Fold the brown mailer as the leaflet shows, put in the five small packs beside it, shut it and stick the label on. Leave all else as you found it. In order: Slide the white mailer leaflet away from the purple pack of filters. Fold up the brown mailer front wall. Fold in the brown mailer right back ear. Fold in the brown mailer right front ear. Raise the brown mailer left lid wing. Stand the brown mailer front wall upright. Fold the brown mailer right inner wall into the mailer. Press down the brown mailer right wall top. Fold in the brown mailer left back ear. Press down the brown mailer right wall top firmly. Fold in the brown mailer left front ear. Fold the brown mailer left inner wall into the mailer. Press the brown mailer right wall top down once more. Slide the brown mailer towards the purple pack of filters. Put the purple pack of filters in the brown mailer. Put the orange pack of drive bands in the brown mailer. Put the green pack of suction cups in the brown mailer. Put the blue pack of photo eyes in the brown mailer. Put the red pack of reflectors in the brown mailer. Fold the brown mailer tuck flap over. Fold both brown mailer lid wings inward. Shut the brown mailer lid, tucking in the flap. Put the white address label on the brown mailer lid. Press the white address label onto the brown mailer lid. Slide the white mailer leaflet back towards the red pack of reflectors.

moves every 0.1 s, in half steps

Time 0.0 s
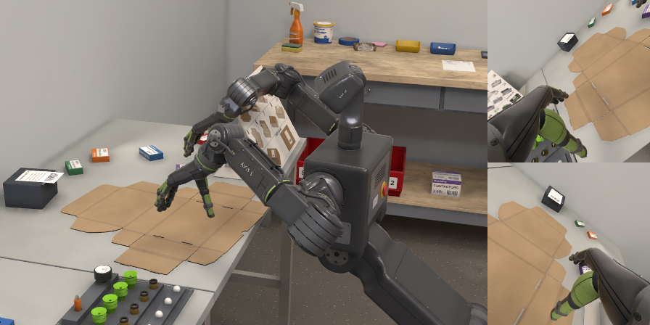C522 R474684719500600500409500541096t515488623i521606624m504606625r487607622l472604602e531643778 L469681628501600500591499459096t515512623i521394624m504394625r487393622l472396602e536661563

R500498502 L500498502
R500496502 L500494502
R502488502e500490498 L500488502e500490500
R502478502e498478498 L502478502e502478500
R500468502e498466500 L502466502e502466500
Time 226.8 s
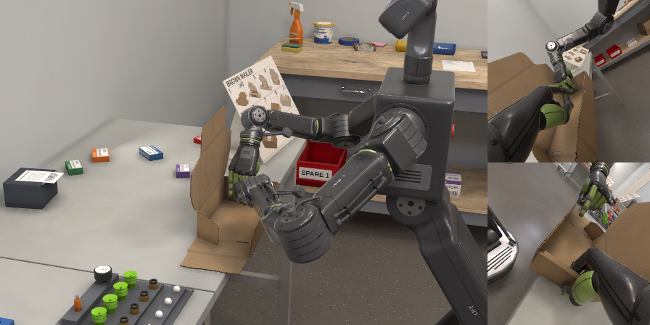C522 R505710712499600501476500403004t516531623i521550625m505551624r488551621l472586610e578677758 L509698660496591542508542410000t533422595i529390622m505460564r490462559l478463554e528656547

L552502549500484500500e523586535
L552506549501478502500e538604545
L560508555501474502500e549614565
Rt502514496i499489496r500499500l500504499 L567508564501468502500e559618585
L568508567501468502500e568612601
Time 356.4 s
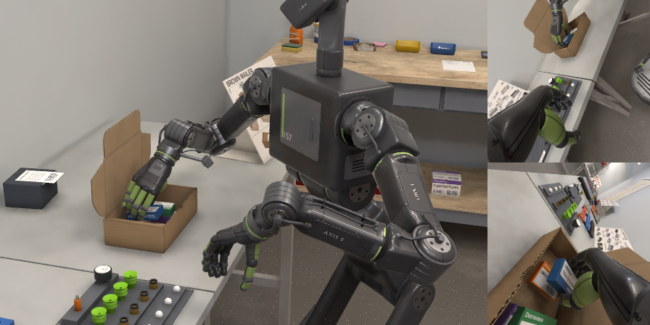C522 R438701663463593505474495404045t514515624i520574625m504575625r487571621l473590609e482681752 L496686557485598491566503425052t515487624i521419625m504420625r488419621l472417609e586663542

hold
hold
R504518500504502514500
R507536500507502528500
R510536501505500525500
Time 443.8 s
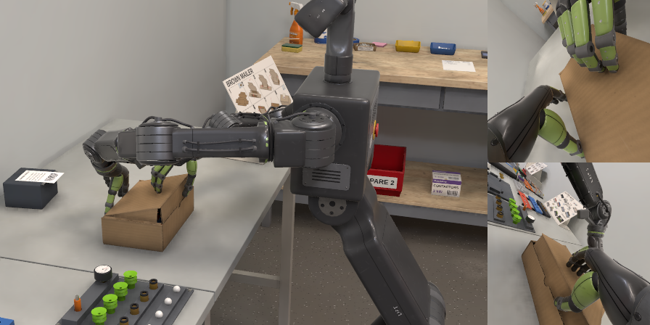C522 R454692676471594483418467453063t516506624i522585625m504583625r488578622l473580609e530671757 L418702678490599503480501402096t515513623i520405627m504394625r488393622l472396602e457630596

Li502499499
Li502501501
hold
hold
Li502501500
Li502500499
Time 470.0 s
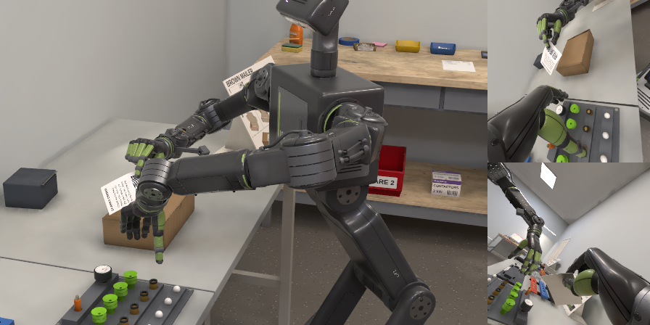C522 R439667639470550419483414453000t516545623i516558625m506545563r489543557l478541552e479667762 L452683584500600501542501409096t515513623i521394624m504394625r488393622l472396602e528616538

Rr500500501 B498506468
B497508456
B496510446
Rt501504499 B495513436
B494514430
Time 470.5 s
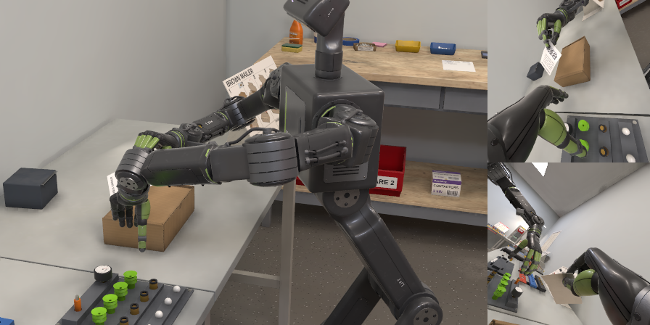C522 R439667653458550424476414456000t515545623i516557625m506544565r490542558l478541552e501667770 L444683597500600501527501404096t515513623i521394624m504394625r488393622l472396602e510616540

B495514426
B495514425
R500498500 B495515425
B495514428
B495512435
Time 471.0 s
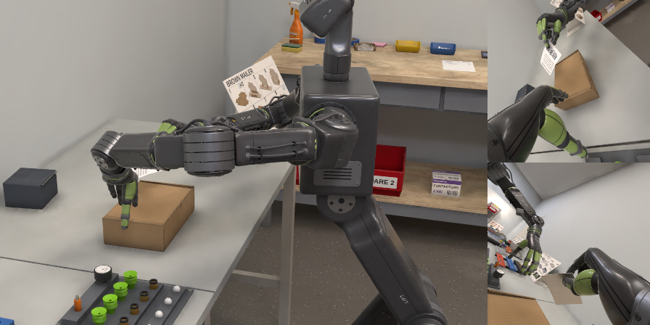C522 R447666681437550441464414465000t516545623i516557625m506544565r490542558l478541552e537667773 L435683625500600501497501400096t515513623i521394624m504394625r488393622l472396602e482616550

B496511443
B497509453
B497507463
B498504477
B499502490
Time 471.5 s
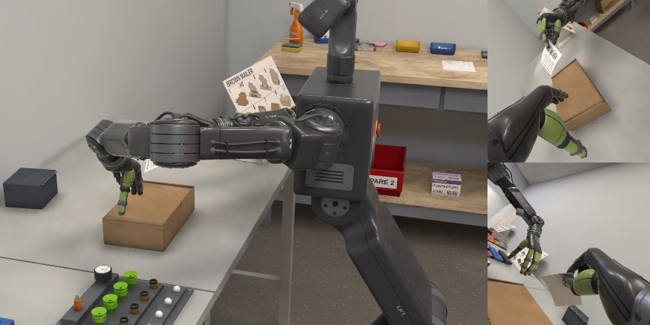C522 R455666694428550452459414471000t516546623i516557625m506544565r490542558l478541552e559667771 L433683641500600501481501402096t515513623i521394624m504394625r488393622l472396602e468616559

hold
hold
R485512467500494500500
R468526434500486500500
R460532420500484500500
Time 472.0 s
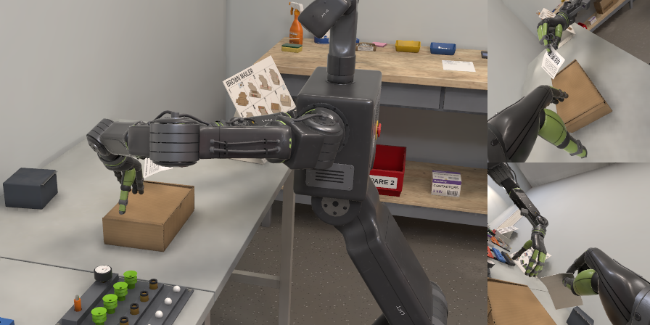C522 R452669687431550448460413470000t516545623i516557625m506544565r490542558l478541552e553671767 L434683642500600501480501402096t515513623i521394624m504394625r488393622l472396602e468616559

R463534425500486500500t501505498i501494498
R479534454500490500500t501507498i501493498m500501499r500500499
R496534486t501508497i502492497l500501499
R507526504498500501500t500506498i501493498m500501498r500501498
R512518507t500503499i500496499m500500499
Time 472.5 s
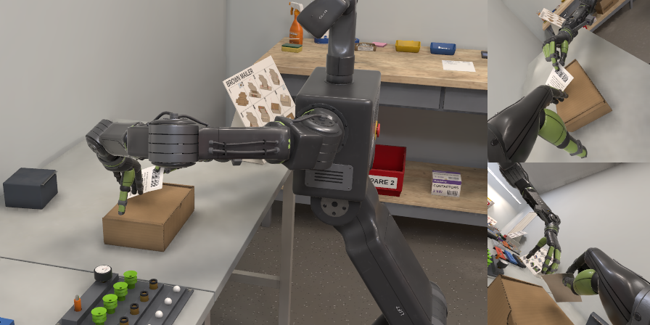C522 R447678677435550443462413467000t516546623i516557625m506545564r490543557l478542551e548684755 L433683641500600501480501402096t515513623i521394624m504394625r488393622l472396602e468616559

R513516509499500502500m500500501r500500501l501499501
R511514510r500499501e529534468
R510516508499500502500e529534461
R512516507497500505500e529534459
R513516509495500505500e528534457
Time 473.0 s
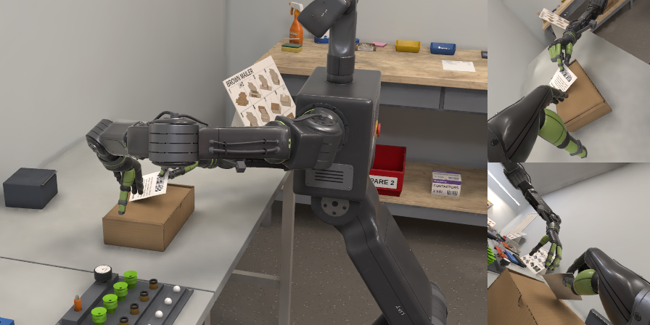C522 R449683679434548442464412469000t515546623i516558625m507545564r490542558l479541552e556693746 L433683641500600501480501402096t515513623i521394624m504394625r488393622l472396602e468616559

R513516509495502505500
R510518508495500505500
R510520508495500505500
R510520508495500505500
R510520506495500505500
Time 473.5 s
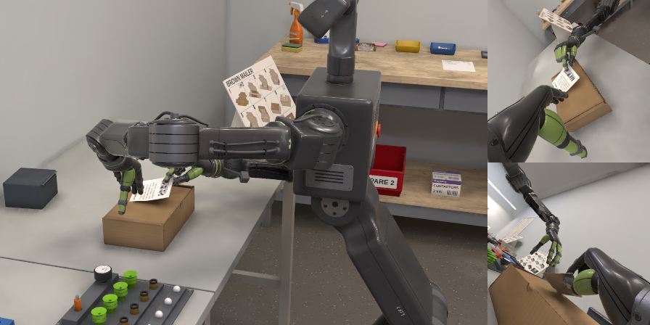C522 R452688681431541440469409473000t515546623i516558625m507545565r490542558l479541552e563700736 L433683641500600501480501402096t515513623i521394624m504394625r488393622l472396602e468616559

R508520506495500505500
R507518504495500505500
R507518504495500505500
R507518504497500505500
R507510502499500502500
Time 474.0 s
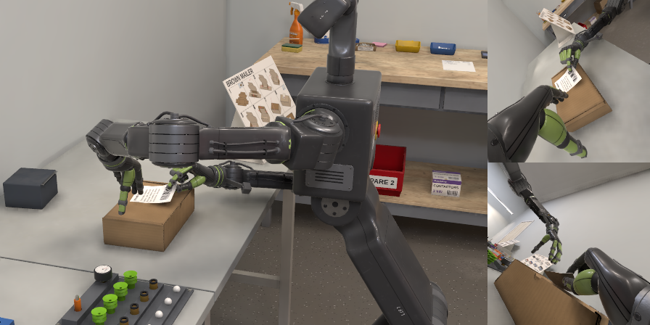C522 R454694682429535439474406477000t515546623i516558625m507545565r490542558l479541552e566703727 L433683641500600501480501402096t515513623i521394624m504394625r488393622l472396602e468616559

hold
hold
hold
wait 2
R501498502
hold
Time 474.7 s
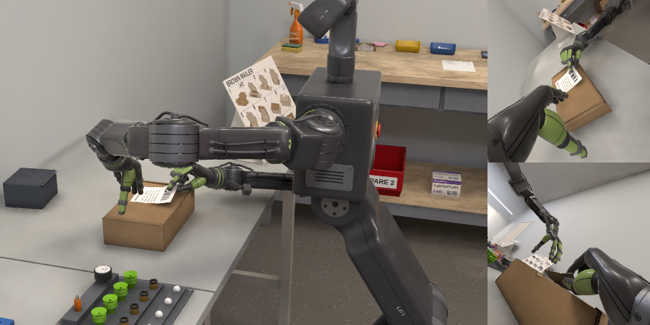C522 R454694683429535439474406477000t515546623i516558625m507545565r490542558l479541552e566703727 L433683641500600501480501402096t515513623i521394624m504394625r488393622l472396602e468616559

hold
hold
L508506531
L513514563
L517518578
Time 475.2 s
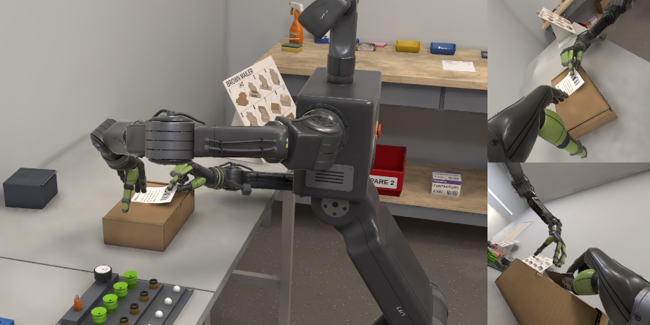C522 R454694683429535439474406477000t515546623i516558625m507545565r490542558l479541552e566703727 L434685648500600501480501402096t515513623i521394624m504394625r488393622l472396602e466616564

L515516579
L516516576
L514518569502502501500
L511532541
L505544511
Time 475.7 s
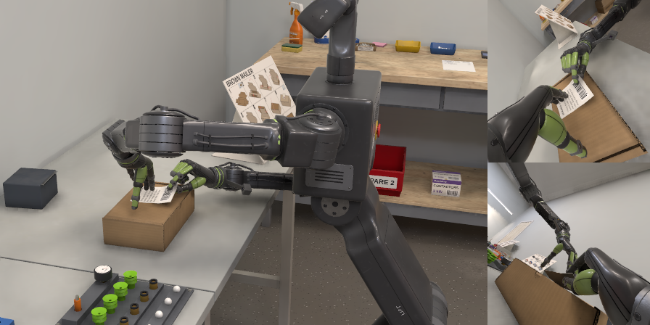C522 R454694683429535439474406477000t515546623i516558625m507545565r490542558l479541552e566703727 L437692666500600501480501402096t515513623i521394624m504394625r488393622l472396602e461618578

L502540499
L501524498
L501510498
hold
Lm499501501
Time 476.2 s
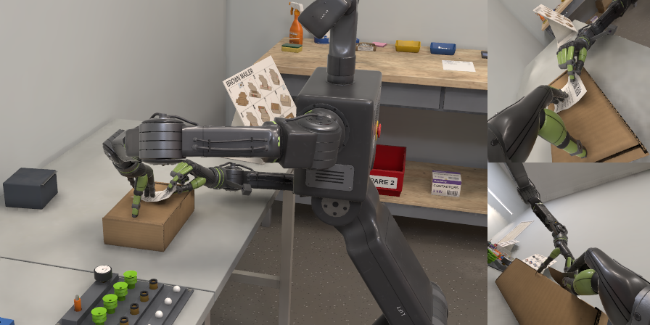C522 R454694683429535439474406477000t515545624i516557625m507545565r490542558l479541552e566703727 L437696666500600503480503402096t515513623i521393624m504393625r488393622l472396602e460622579

Li500501500
hold
Rt500499500i500503500l501500500 Lt500499500m499501501
Rt500499500 Li500502501
Rt500501500
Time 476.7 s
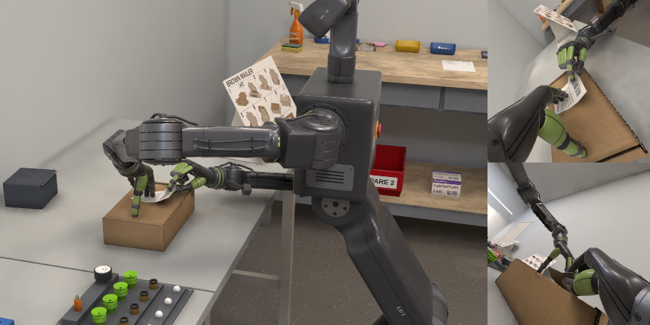C522 R454694683429535439474406477000t515544624i516560625m507545565r490542558l479541552e566703727 L437696666500600503479503402096t515513623i521393624m504393625r488393622l472396602e460622579

Rt500501500i499503500
Ri499503500
Lm499502501
Ri500503500 Lt500498500
Ri500503500
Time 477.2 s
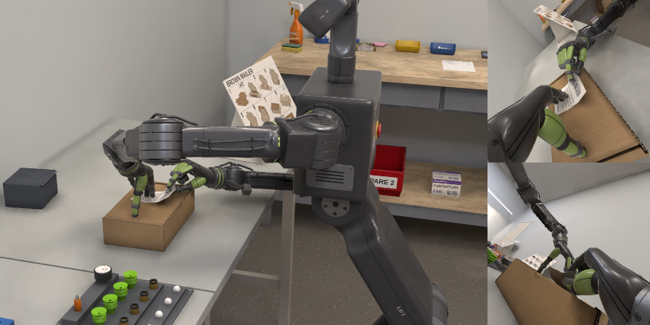C522 R454694683429535439474406477000t515544624i515563625m507545565r490542558l479541552e566703727 L437696666500600504479504402096t515512622i521394624m504393625r488393622l472396602e460622579

Lt500498500
Ri499503500 Lt500497501
Ri499503500
Ri499504500
Ri499504500
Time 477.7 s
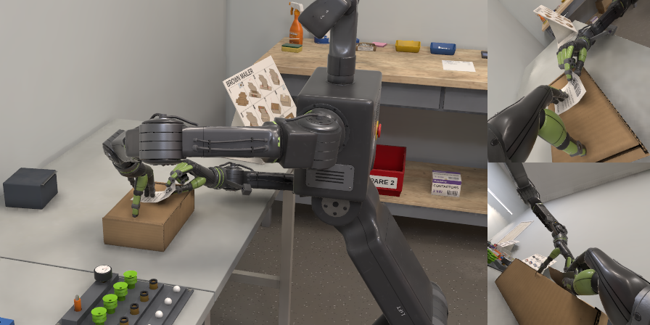C522 R454694683429535439474406477000t515544624i515569625m507545565r490542558l479541552e566703727 L437696666500600504479504402096t515510623i521394624m504393625r488393622l472396602e460622579

Ri499504500 Lt501498500
R507498504i499504500
R518498512 Lm498502501
R525498516i500501500 Lt500497501m498502502
R527498518 Lt500498501
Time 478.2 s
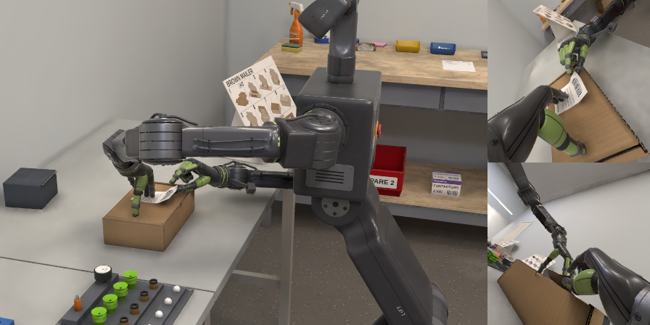C522 R458694685429535439474406477000t515545624i514573625m506545565r490542558l479541552e569703728 L437696666500600503479503402096t516509623i521395624m504393626r488393622l472396602e460622579

R525500516i502500500 Li500499500
R523500517
R527486532i502501500
R529462556i502501500e529482532
R532450572i502501500 Lt500500499m499503500
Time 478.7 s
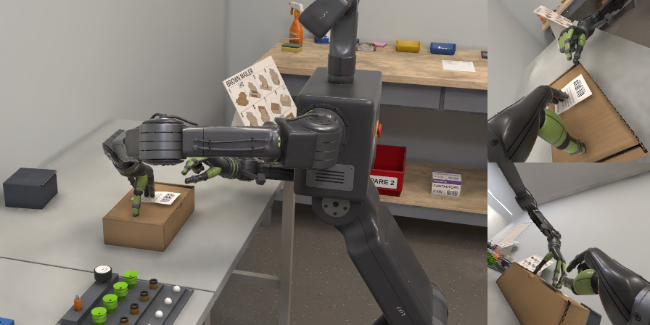C522 R464691693429535439474406477000t515545624i517574625m506545565r490542558l479541552e576700733 L437696666500600504479504402096t516508624i521396625m504393626r488393622l472396602e460622579

R533446576i502500500
R525460555i502500500
R511480524i502500500 Lt500498501
Ri502500500
Ri502500500
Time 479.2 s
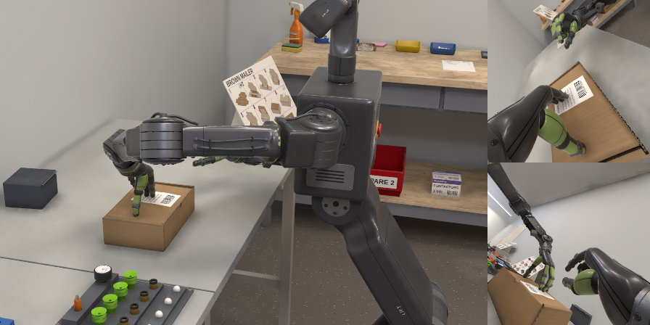C522 R468683705429535439474406477000t515545624i520574625m506545565r490542558l479541552e581695741 L438696666500600503479503402096t515508623i521396625m504394625r488393622l472396602e460622579

Lm500502501
hold
hold
R501500498
hold
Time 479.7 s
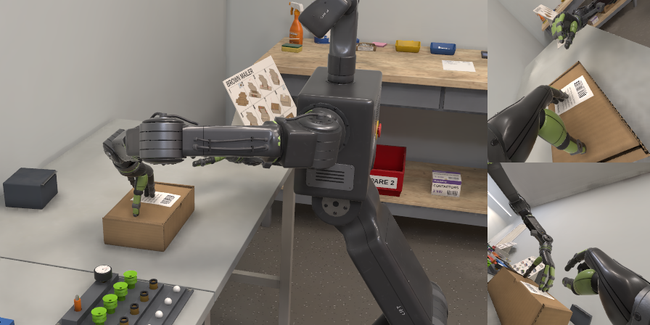C522 R468683705429535439474406477000t515545624i521574625m506545565r490542558l479541552e580695740 L437696666500600503479503402096t516508624i521396625m504394625r488393622l472396602e460622579

Lt500500499m499502501
Lt500500499
Lt500499501
Lt500499501
hold
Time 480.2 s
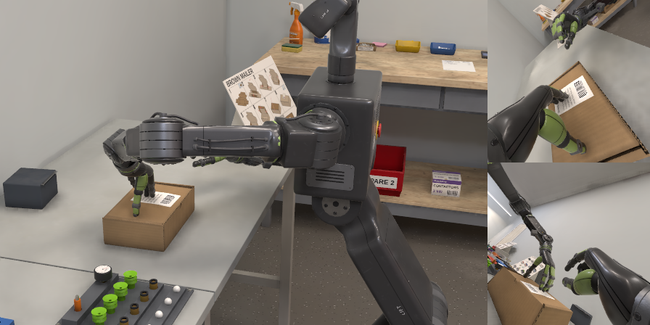C522 R468683705429535439474406477000t515545624i521574625m506545565r490542558l479541552e581695740 L437696666500600503479503402096t516507624i521396625m504394625r488393622l472396602e460622579

hold
Lt500500499
Lm500501500
Lt500499500
Lt500499501
Lt500499501
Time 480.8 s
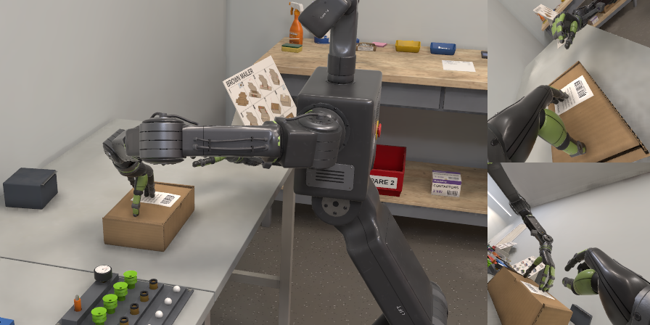C522 R468683705429535439474406477000t515545624i521574625m506545565r490542558l479541552e581695740 L437696666500600503480503402096t516508623i521396625m504394625r488393622l472396602e460622579

hold
L504498499487500499500m499501501
L507486504473498499500
L521488503473498499500t500503500
L540500494484500500500t499505499
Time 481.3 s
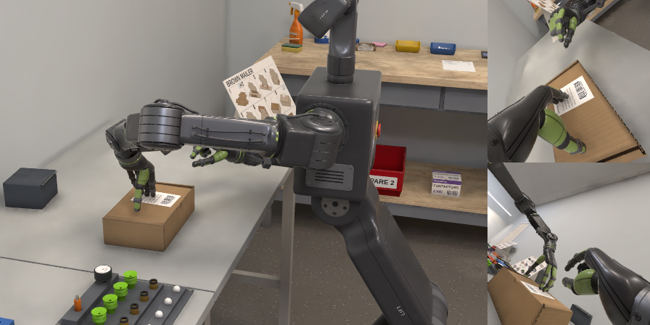C522 R468683705429535439474406477000t515545624i521574625m506545565r490542558l479541552e581695740 L439694667501600490480491402096t516508624i521396625m502394625r488393622l472396602e460616585

L556506485m502501501
L561506480
L545506482t500501500
L522504490m503502501
hold
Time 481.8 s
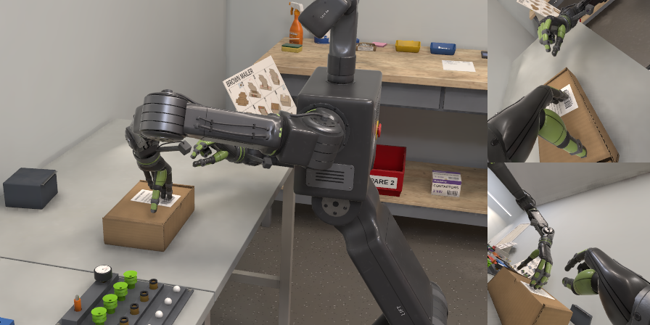C522 R468683705429535439474406477000t515545624i521574625m506545565r490542558l479541552e581695740 L449694664500599489481489403096t515512623i521396625m503393625r488393622l472396602e461611582

Lm503502501
Lm503502501
L514504492
L527504486495502497500
L530504494
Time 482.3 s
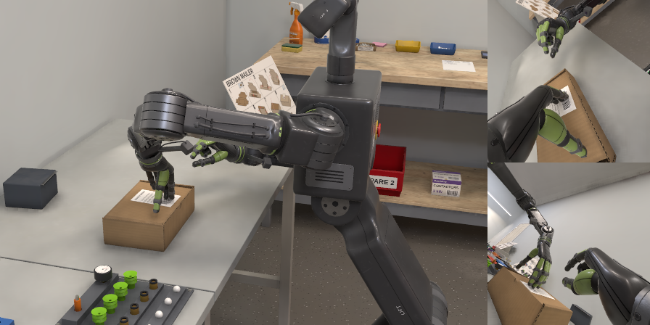C522 R468683705429535439474406477000t515545624i521574625m506545565r490542558l479541552e581695740 L452694664501599488480489403096t515512623i521396625m504394626r488393622l472396602e462610581

L520504511495502497500
L514504523
L511506526m501498500
L496508524m501495499
L472506518m500492499
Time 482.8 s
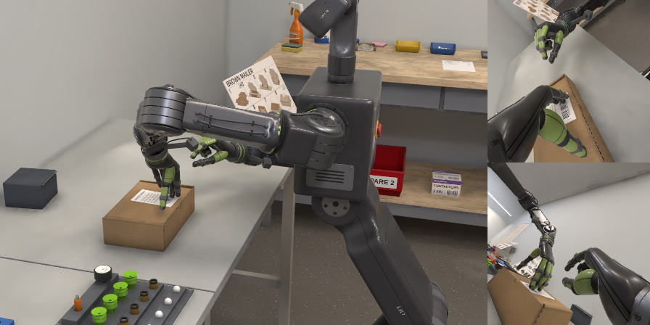C522 R468683705429535439474406477000t515545624i521574625m506545565r490542558l479541552e581695740 L454694669502599487480488403096t515512623i521396625m507401626r488393622l472396602e461610587

L454506514m499490499
L449506511m498492500
L449506511m498495500
L449506511
L447506512m497500501
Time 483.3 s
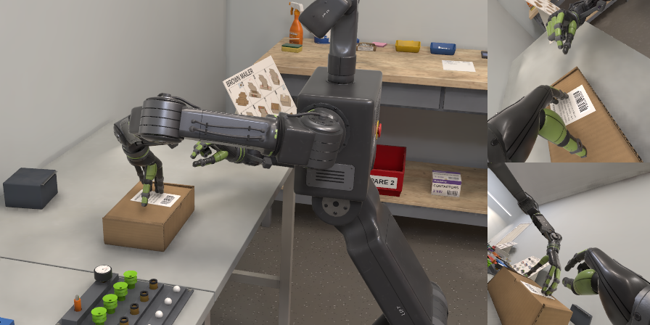C522 R468683705429535439474406477000t515545624i521574625m506545565r490542558l479541552e581695740 L441694673502599488479489403096t515512623i521396625m508389624r488393622l472396602e459616592

L447506510494498502500m496502501
L460506498m496504501
L475506478m495505502
L486506464m495507502
L491504459m495509503
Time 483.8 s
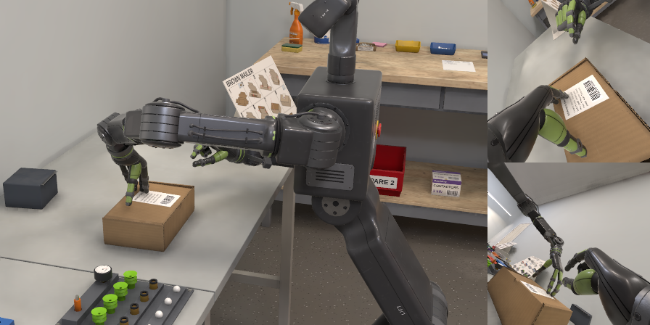C522 R468683705429535439474406478000t515545624i521574625m506545565r490542558l479541552e581695740 L432694672502599488479489403096t515512623i521396625m504386624r488393622l472396602e459619593

L491502459m496511503
R501498498 L492502463m498512503
L493502465m500511502
L495502464
L508502469m501508501
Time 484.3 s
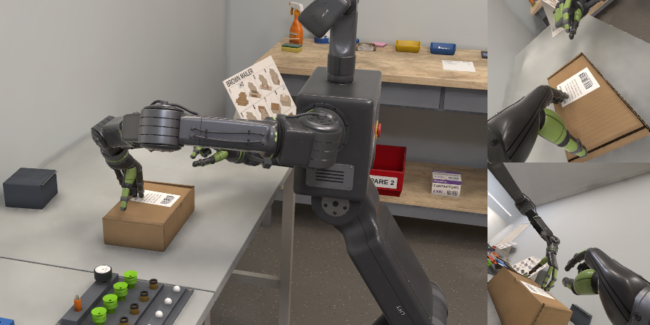C522 R468683705429535439474406477000t515545624i521574625m506545565r490542558l479541552e581695740 L430693665502599487479488403096t515512623i521396625m501394626r488393622l472396602e459618587

L533502475
L548502479
L555502481m502502501
L555500481m502499500
L555500481m502498500
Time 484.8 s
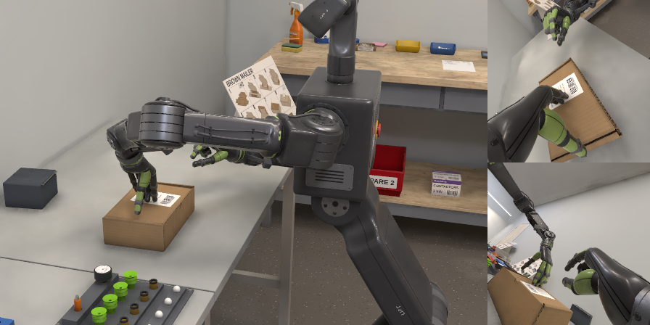C522 R468683705429535439474406477000t515545624i521574625m506545565r490542558l479541552e581695740 L441694659501599486480487403096t515512623i521396625m502400626r488393622l472396602e461614579

L553500482m502497500
L551500482m502496500
L540500487
Lm501497499
L506500498m501498499
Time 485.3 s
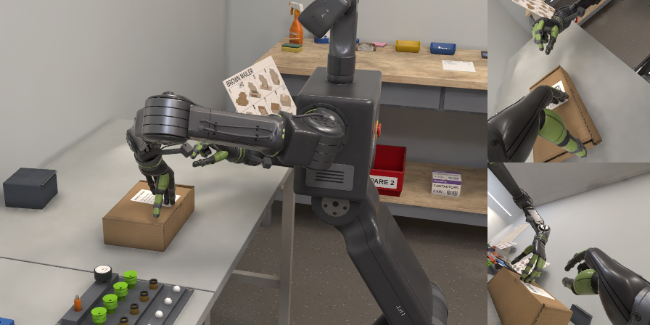C522 R468683705429535439474406477000t515545624i521574625m506545565r490542558l479541552e581695740 L452694656501599486480486403096t515512623i521396625m505395626r488393622l472396602e463610575

Lm501498499
hold
L500500500502500499500m500498500
L498502501
L498502501502500501500m499499500
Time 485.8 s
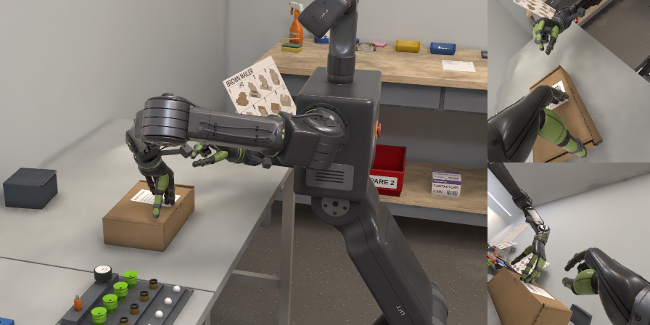C522 R468683705429535439474406477000t515545624i521574625m506545565r490542558l479541552e581695740 L452694656502599487480487403096t515512623i521396625m506393625r488393622l472396602e463611575

L496504501
L485504504m498499500
L465504509500498500500
L454502512
L449502511m497500501
